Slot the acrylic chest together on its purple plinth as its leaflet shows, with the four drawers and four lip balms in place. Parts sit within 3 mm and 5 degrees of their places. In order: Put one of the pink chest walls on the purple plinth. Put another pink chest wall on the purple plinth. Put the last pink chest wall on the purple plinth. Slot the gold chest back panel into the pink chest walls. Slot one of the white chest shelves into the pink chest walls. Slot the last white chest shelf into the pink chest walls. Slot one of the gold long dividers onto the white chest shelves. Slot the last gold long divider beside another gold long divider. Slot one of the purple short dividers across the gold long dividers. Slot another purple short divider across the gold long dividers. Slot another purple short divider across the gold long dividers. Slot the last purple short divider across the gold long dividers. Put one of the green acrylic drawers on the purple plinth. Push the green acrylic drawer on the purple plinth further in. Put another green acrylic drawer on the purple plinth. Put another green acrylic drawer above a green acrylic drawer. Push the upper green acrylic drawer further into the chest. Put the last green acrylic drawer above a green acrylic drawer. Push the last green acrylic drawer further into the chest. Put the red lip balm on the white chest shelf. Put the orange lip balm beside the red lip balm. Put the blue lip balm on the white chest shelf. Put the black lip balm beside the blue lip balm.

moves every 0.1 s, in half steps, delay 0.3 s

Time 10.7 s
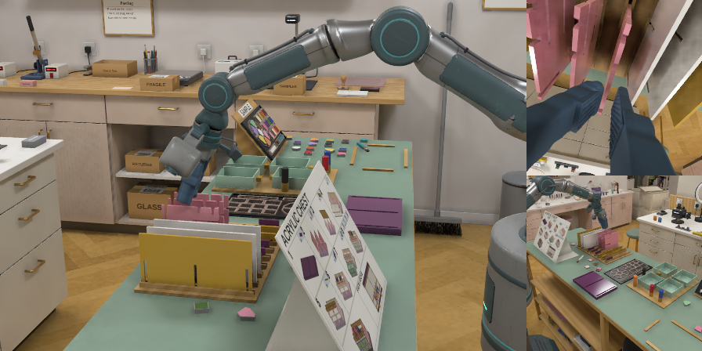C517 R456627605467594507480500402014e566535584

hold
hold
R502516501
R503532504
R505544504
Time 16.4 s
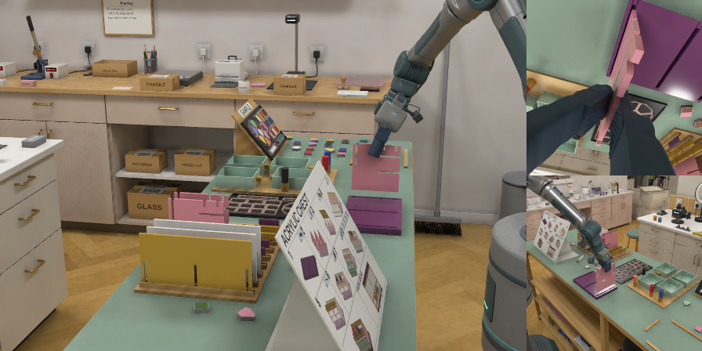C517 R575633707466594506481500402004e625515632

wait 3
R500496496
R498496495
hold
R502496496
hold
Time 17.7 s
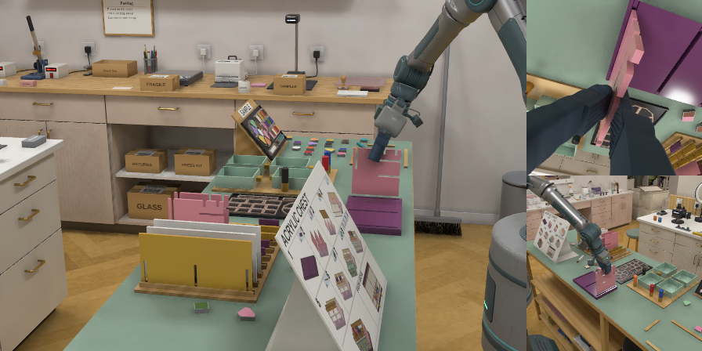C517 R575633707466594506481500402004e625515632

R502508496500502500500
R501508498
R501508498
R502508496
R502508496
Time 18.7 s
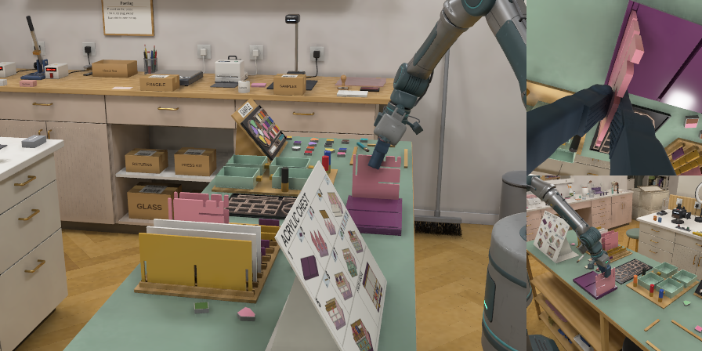C517 R576639707467594507481500402004e624517634

R502498496500500500510
R502498496500500500506
hold
R501496498
R501492498
R499482493
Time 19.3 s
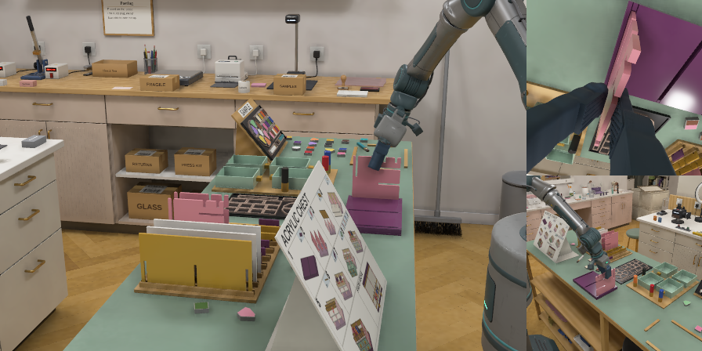C517 R576639706467594507481500402012e624517634

R501462489
R500436491
R489420486500500500503
R465422470500500500503
R441442452500500500503
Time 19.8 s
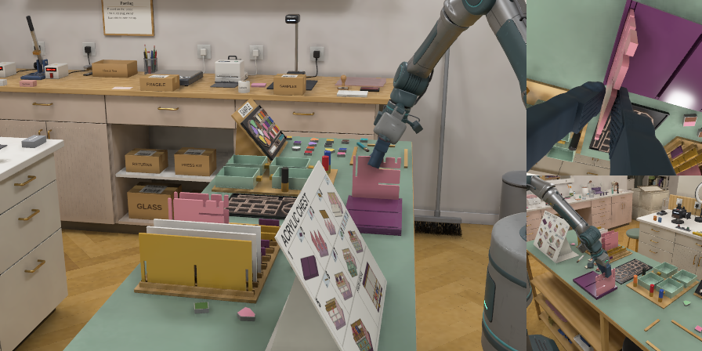C517 R575632706467594507481500402012e625514631

R422470436
R413490427
R410496424
R411494427
R411494427
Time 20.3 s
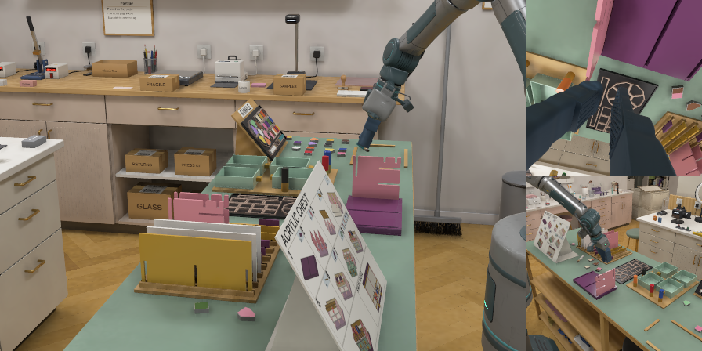C517 R562621696467594507480500402015e620508620

R411496427
R411494427
R411494427
R411494427
R411496427
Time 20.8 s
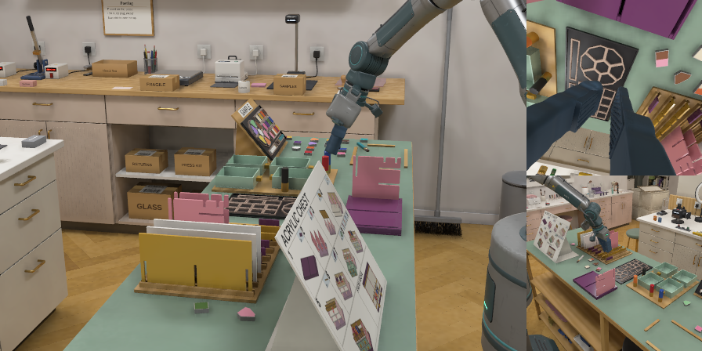C517 R539620678467594507480500402015e611507612

R411496427
R411496427
R411494427
R411494427
R412494425
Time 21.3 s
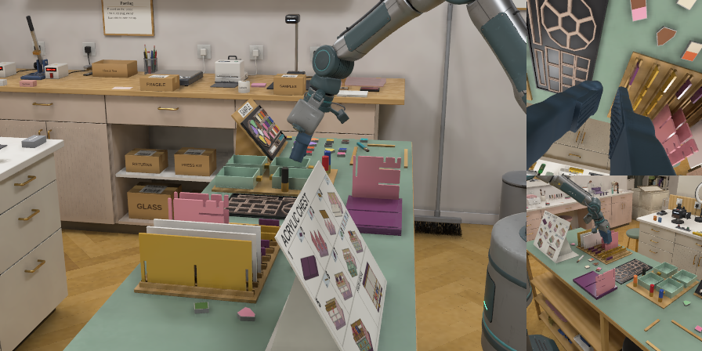C517 R513620658467594507480500402015e600510605

R411496427
R411494427
R411494427
R411494427
R413496427
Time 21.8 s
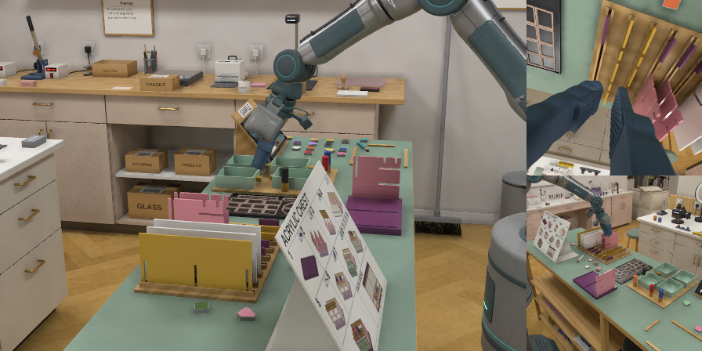C517 R492619642467594507480500402015e587516598

R413496427
R417502432
R430514442
R451526459
R473532478
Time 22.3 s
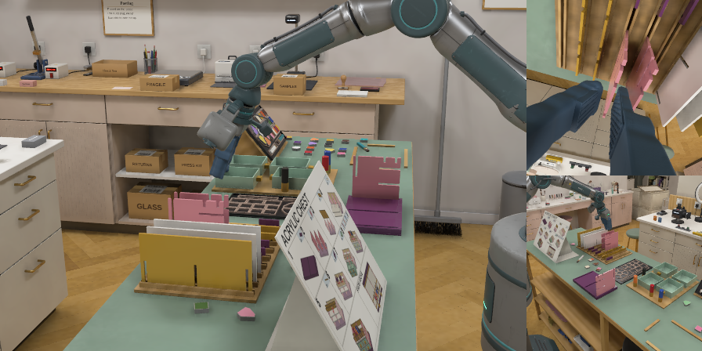C517 R468619624467594507480500402015e574527591

R491528491
R501514498
hold
hold
R502498501
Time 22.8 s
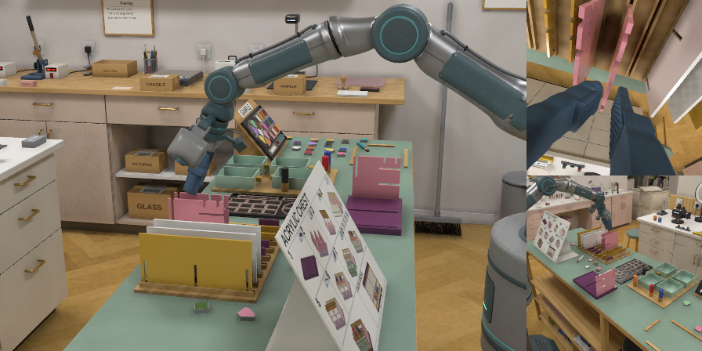C517 R458626616467594507480500402015e568534589

R502500501
R502514501
R504530502
R504544502
R503544504
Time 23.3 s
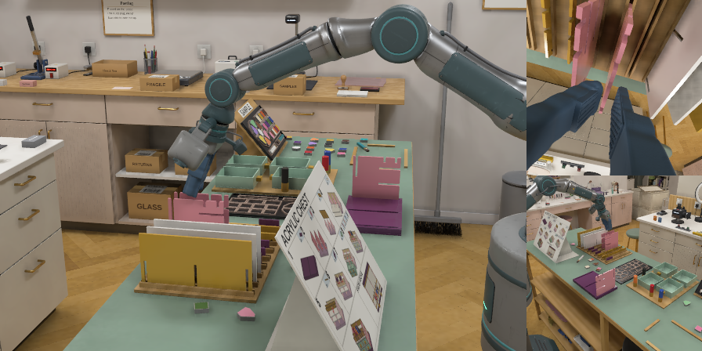C517 R458626616466594507480500402015e567535589

R505536504
R505524504
R504510502
R502502501501500498500
R503498499
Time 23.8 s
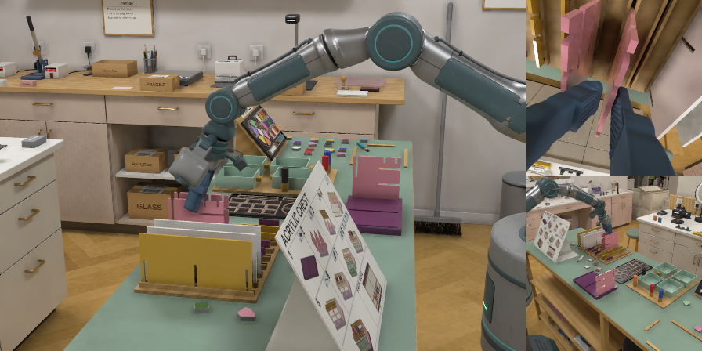C517 R459637617467594507480500402015e565539590

hold
hold
R502496501499500502485
hold
hold
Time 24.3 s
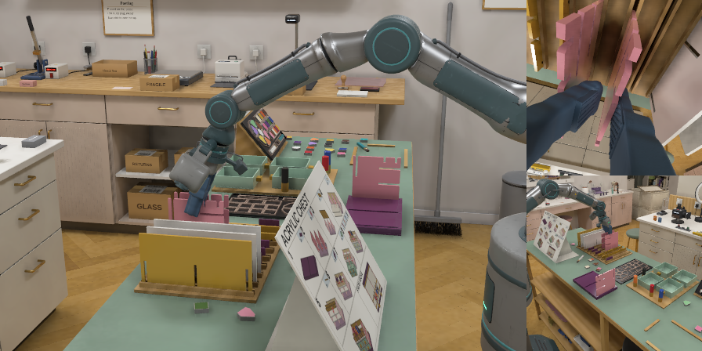C517 R459638617467594507480501402015e565539590

hold
R503494499
R503474499
R503446499
R503414499
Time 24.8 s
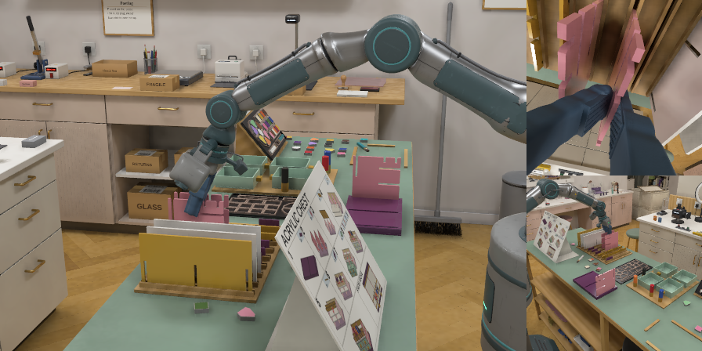C517 R459638618467594507480500402004e565539590

R504394500
R505384503
R511382505
R526388515
R544396523
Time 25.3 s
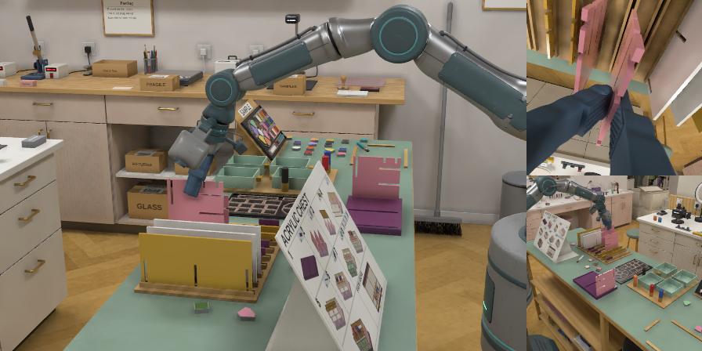C517 R459617618467594507480500402004e570531589

R569424537
R585452549
R597486557
R601506557
R599522556
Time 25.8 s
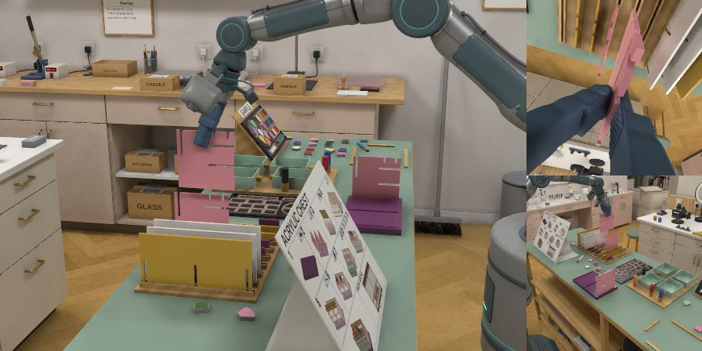C517 R472596625466594507480500402004e582517590

R598526555
R598530555
R599530554
R599530554
R599528554
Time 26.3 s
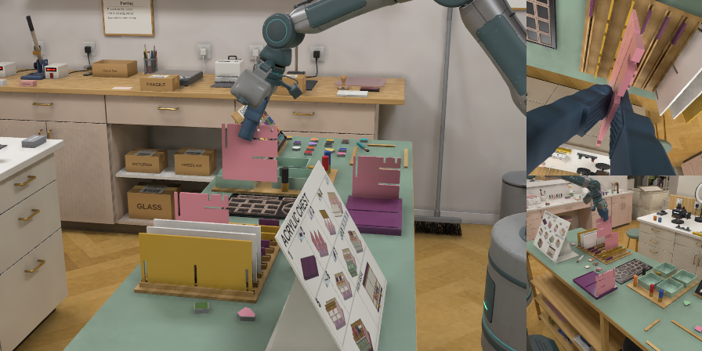C517 R497601639466594507481500402004e598507594

R598530555
R598530555
R599530554
R597528553
R597530553
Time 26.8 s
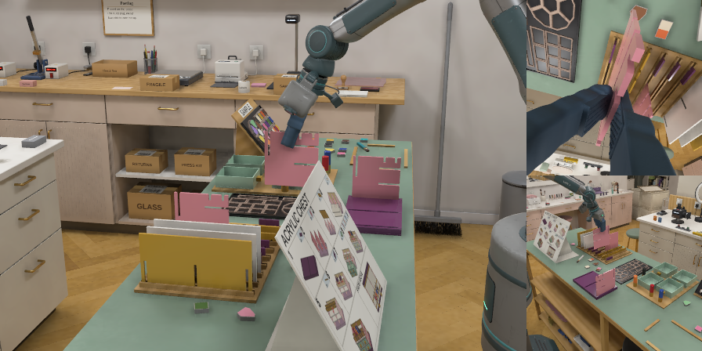C517 R519609652466594506481500402004e609502599

R597530553
R597530553
R599528554
R599530554
R595530552
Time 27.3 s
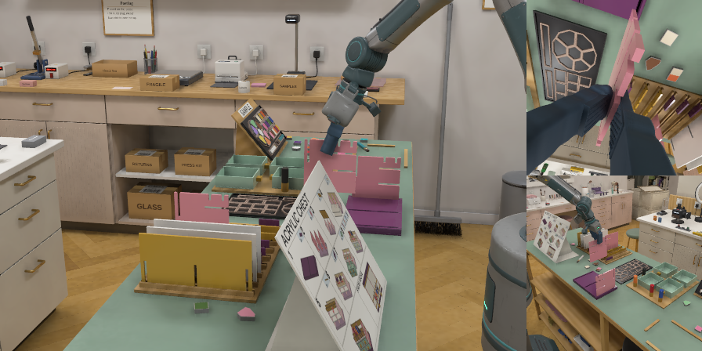C517 R544617666466594506481500402004e618501605

R581536543
R564544533
R540546519
R518540509
R506524501
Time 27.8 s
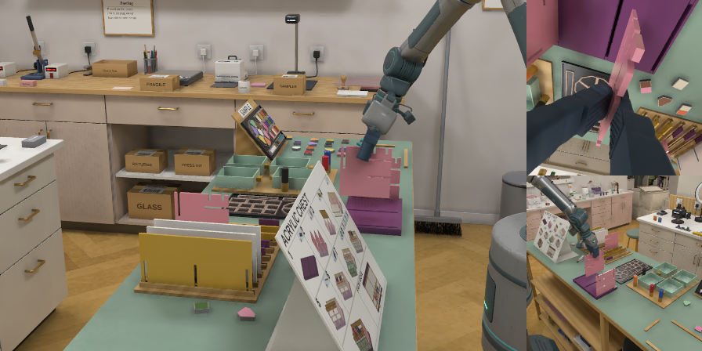C517 R568628679466594506481499402004e624503614

hold
hold
hold
hold
R499500497
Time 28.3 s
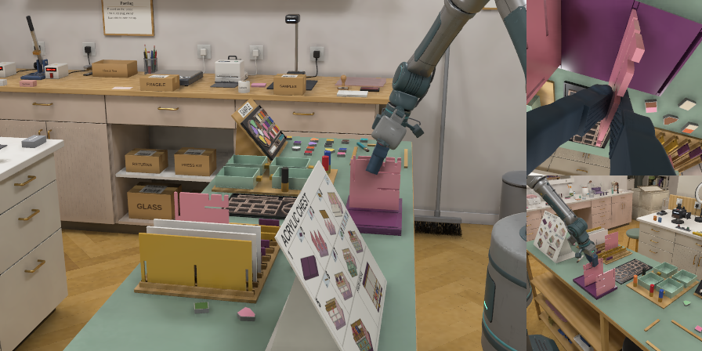C517 R570634681467594506481500402004e624505617

R499504497
R499508497
R501508498
R502508496
R502506496
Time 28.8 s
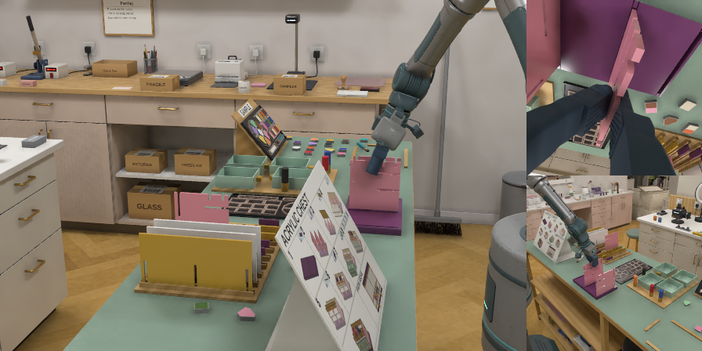C517 R570635681467594506481500402004e623506618

R502508496
R501508498
R501508498
R501506498
R502504496
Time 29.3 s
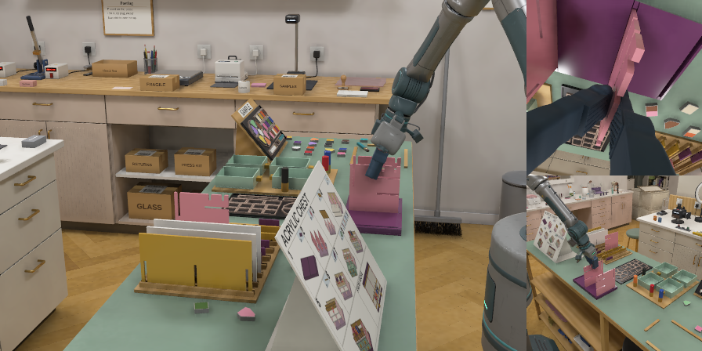C517 R570638681467594506481500402004e622507620

hold
hold
R501498498
R501498498500500500510
R501498498500500500506
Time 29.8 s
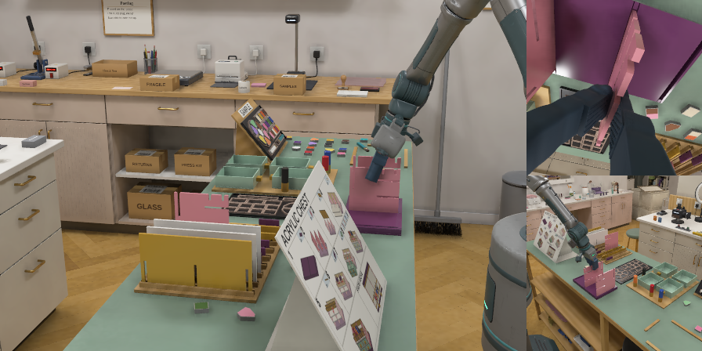C517 R570639680467594506480500402004e622507620

hold
hold
R502496496
R501488494
R500476491
R500450491
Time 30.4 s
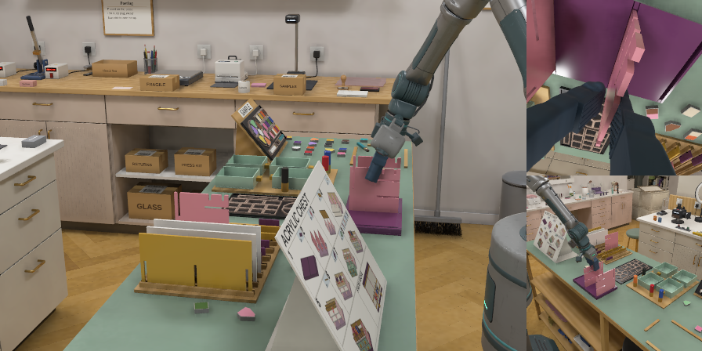C517 R570639680467594506480500402012e622508620

R497428492500500500503
R478420485
R451430472
R421454460
R406478451
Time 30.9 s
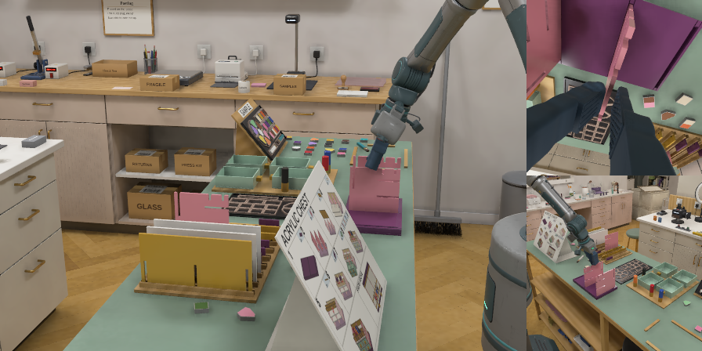C517 R568627679467594507480500402012e625502613

R401494448
R401496448
R399496447
R400494446
R399494447
